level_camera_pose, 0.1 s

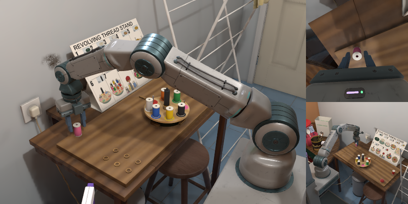R -279 740 983, 1 100 1, 80 -1 59, 42. Camera 1580, 0 54 84, 100 0 0
R430685496501600501580499559042

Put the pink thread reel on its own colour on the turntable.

R430687496500600501580499559042
